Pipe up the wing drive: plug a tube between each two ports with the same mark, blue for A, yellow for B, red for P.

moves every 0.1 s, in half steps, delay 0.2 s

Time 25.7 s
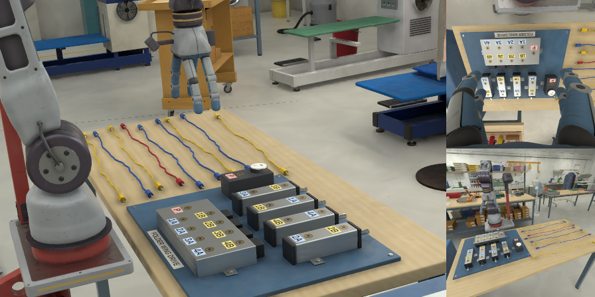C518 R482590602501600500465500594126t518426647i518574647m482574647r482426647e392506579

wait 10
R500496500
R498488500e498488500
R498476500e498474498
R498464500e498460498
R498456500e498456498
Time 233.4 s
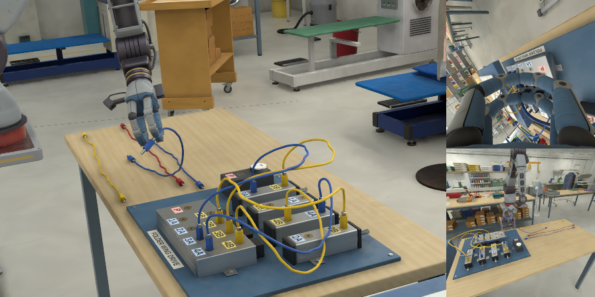C518 R455620622513571431528565571000t518495631i518504632m482507630r482493630e427483657

R527506428509562445500
R525508428509562445500
R529514430509560447500
R532526433507558448500
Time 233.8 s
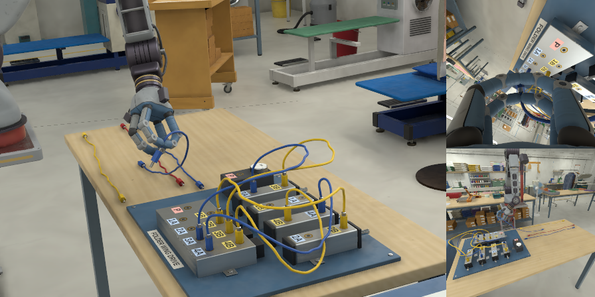C518 R460621609510571430572543555000t518495631i518504632m482507630r482493630e432484648

R537542440506554452500
R541560451504544460500
R540570463505536466500
R537574477503526476500
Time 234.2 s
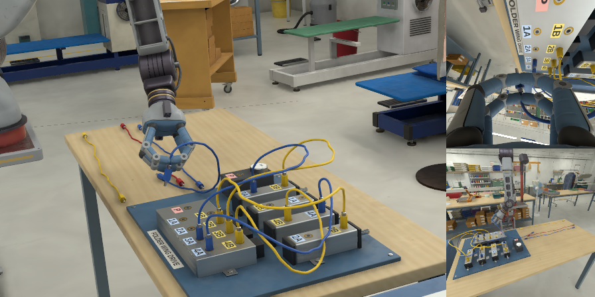C518 R466628596507571430597511521000t518495631i518504632m482507630r482493630e439489638

R531568486502520482500
R524552493500512488500
R515536495502506492500
R509518498501502496500
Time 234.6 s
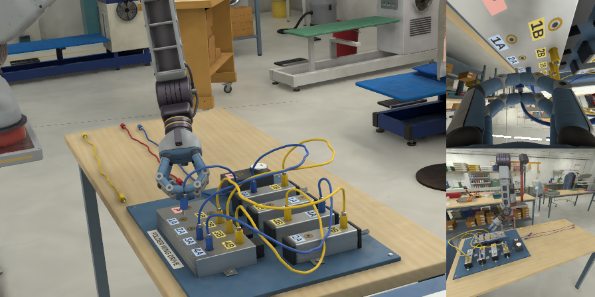C518 R473642591506571430600495503000t518495631i518504632m482507630r482493630e451503634

hold
hold
hold
hold
hold
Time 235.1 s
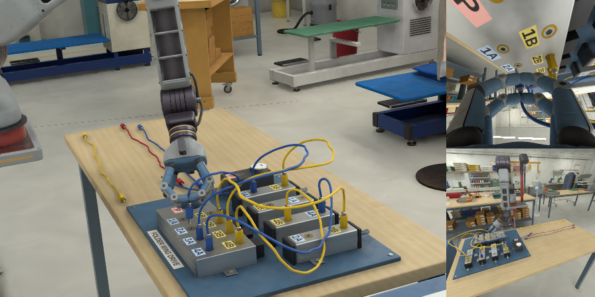C518 R475646590506572430600492501000t518495631i518504632m482507630r482493630e454507633

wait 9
R505508497
R507514493
R506516493
R503512495
R500510498
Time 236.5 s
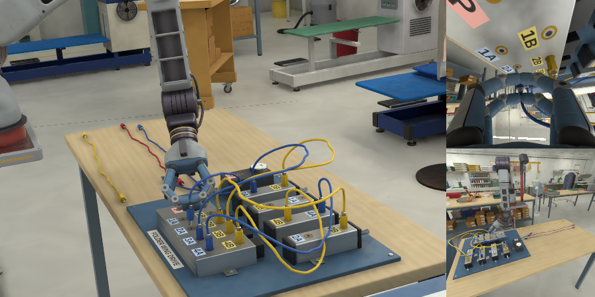C518 R476647590506572430600492501000t518495631i518504632m482507630r482493630e455509633

R500508500
R500506502
hold
hold
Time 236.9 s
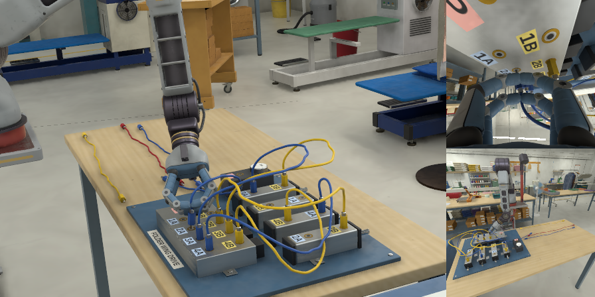C518 R476649589506571430600492501000t518495631i518504632m482507630r482493630e456511632

hold
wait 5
R496506499500500490500
R492510500498500479500
R492518500500500482500
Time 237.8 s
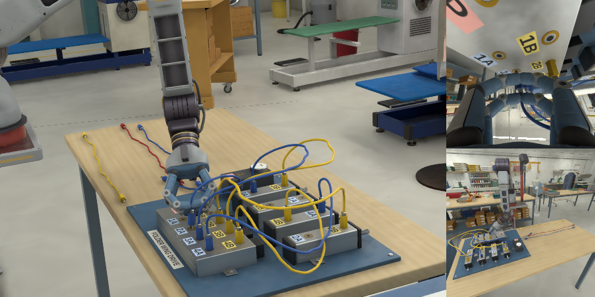C518 R476649589506571430600492501000t518495631i518504632m482507630r482493630e456511633

R496526499
R498528500
R500532500m500466469r500534468
R501526496r500534469
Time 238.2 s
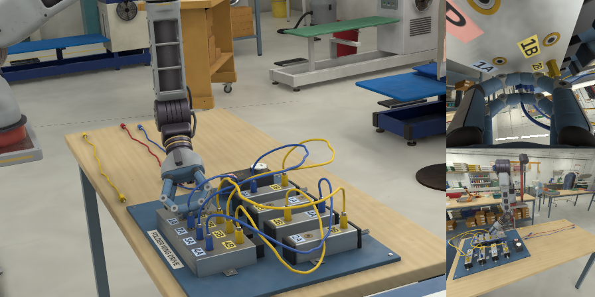C518 R475651589514570430598482501000t518495631i518504632m482508629r482493629e457513633

R503522495m500466470
R502510498m500466471r500533471
R502498502
R500494502r500534470
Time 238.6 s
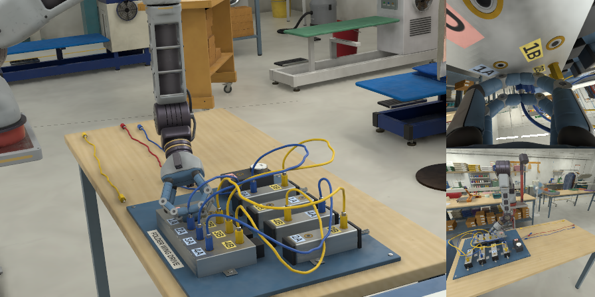C518 R475652589514569429598482501000t518495631i518504632m482508628r482493628e458514633

R500494500m500466468r500534468
Rr500534467
Rm500466467r500534466
R500498500
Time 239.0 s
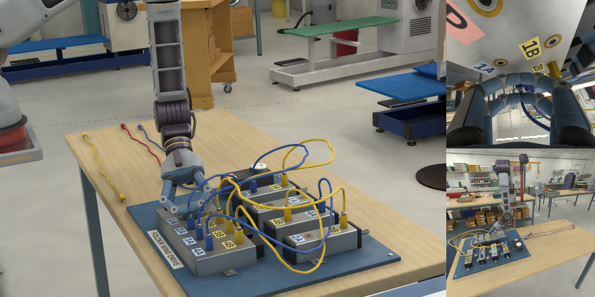C518 R475651589514570430598482501000t518495631i518504632m482507630r482493631e457513633

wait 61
Rt500522480i500467466m500469470r500531470
R500500500t500509490i500482483m500483485r500517485
Rt500490498i500508496m500506497r500494497
R499498504t500481501i500520499m500516500r500483500
R496484518m500519501r500481501
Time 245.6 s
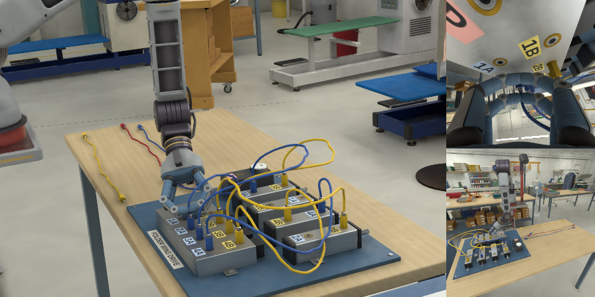C518 R475651589514570430598482501000t518495631i518504631m482507630r482493631e457513633

R495466536m500517502
R493446556t500497500i500506501r500495501
R489432571m500503500r500500501
R489420585m500499500r500501500
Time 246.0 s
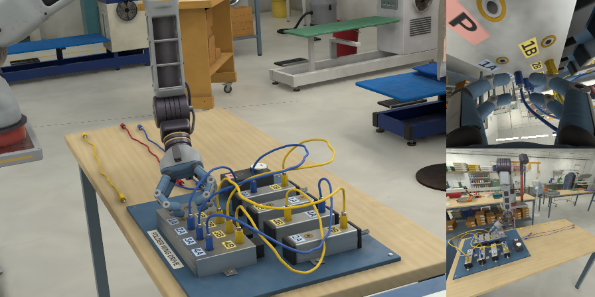C518 R475648593514570430598482501029t518476631i518522630m482525630r482476630e455510636

R489414596m500498500r500501500
R491410602m500497500
R491408604
R491408604
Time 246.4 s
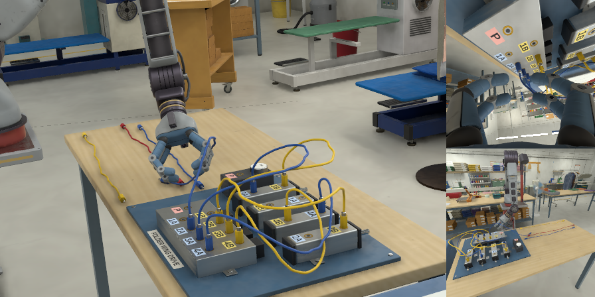C518 R472630612514570430598482501032t518476631i518524631m482526630r482475631e439492652

R490410606501500504500
R487422603510500518500
R484440599521500535500
R482482586533496546500
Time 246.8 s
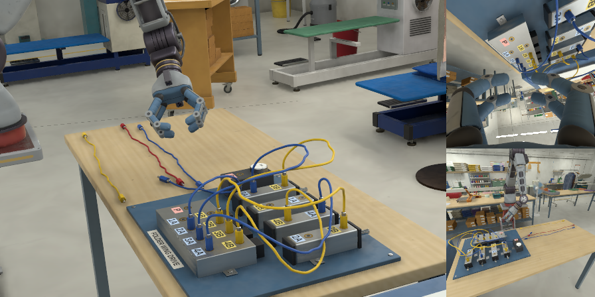C518 R470611634513571431599484502032t518476631i518524631m482525630r482476631e423480659

R480526576542494552500
R482556566551492551500
R483568564556490546500
R484566560559488541500
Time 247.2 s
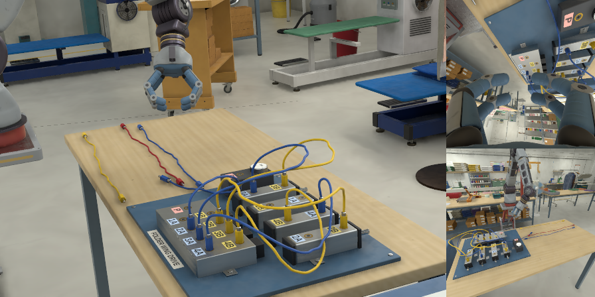C518 R466609650493584447599510504032t518476631i518524631m482524630r482476631e421479658

R484560558560486535500
R486550556561488529500
R485544554563488523500
R487544552562488517500
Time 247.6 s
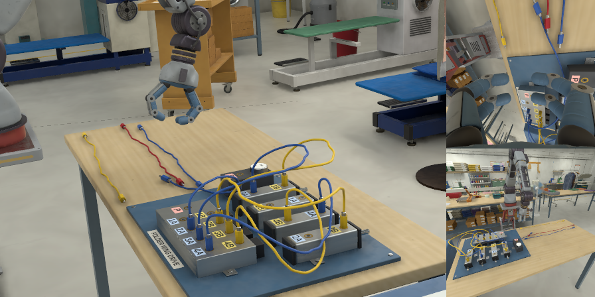C518 R462621665470594481592534522032t518476631i518524631m482524630r482476631e430485656

R488548549561490512500
R489562545560492508500
R488578538556494503500
R489586532551494500500
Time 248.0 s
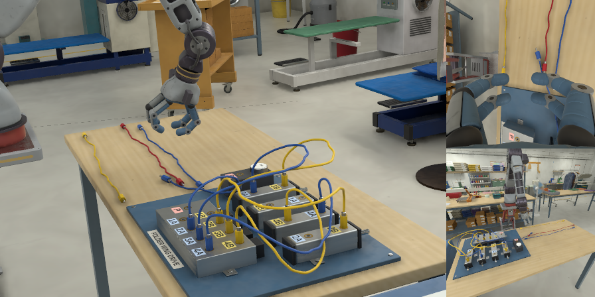C518 R458630677458589517584531544032t518476631i518524631m482524630r482476631e439492652

R490586527544496497500
R491580523538498495500
R492574521533500497500
R495558515525500497500
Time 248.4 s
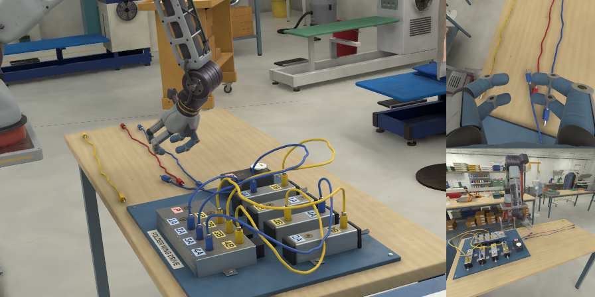C518 R456648687456577547581511557032t518476631i518524631m482524630r482476631e454512650

R496540509517500497500
R497520504
R500508502504500501500
hold
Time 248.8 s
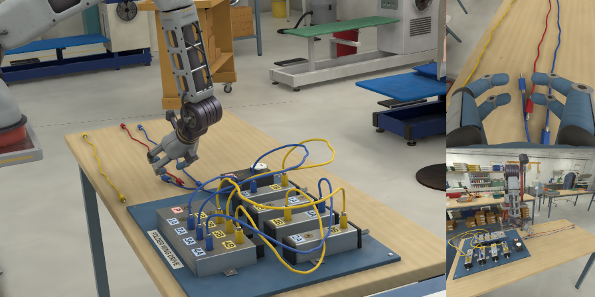C518 R455657690457569558581501558032t518476631i518524631m482524630r482476631e459522649

R500500500
hold
hold
R491504513500494498500t500501500i500498500m500499500r500502500
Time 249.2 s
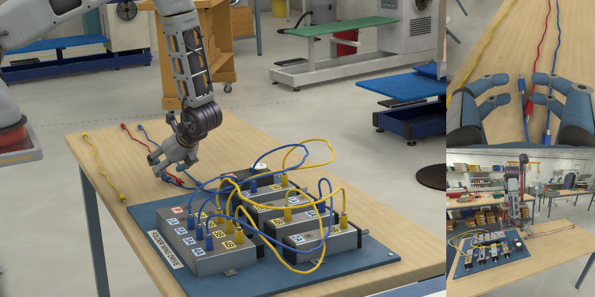C518 R455658690457568559581501558032t518476631i518524631m482524630r482476631e460524649

R483510523498490498500t500500499i500499500r500501500
R479518530498488500500t500506497i500491496m500491496r500509496
R482522529500488500500t500501500i500499500m500499500r500501500
R488524520i500499500m500499500r500501500
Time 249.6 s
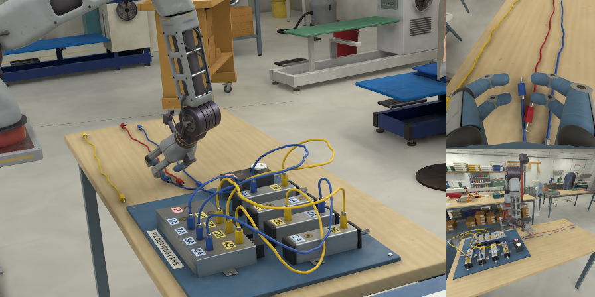C518 R453660693455569557579500562030t518476630i518523630m482523630r482477631e459524651

R494520507t500506498i500490496m500490497r500510496
R500512500500500500500t500500501i500500501m500500501r500500501
Rt500502500i500498500m500498500r500502500
Rt500498502i500506503m500505503r500495503
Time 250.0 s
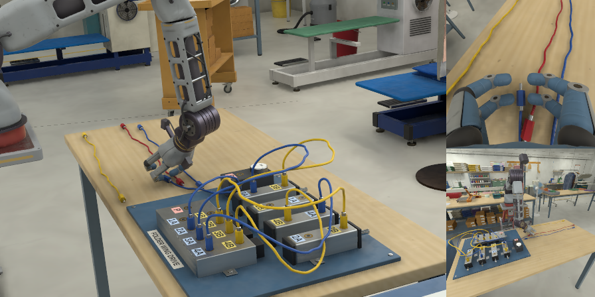C518 R451664696452569555576500565017t518482629i518515628m482515628r482485628e460529656

hold
Rt500502500i500500501m500500501r500500501
Rt500505500i500496500m500495500r500505500
Rt500506500i500495500
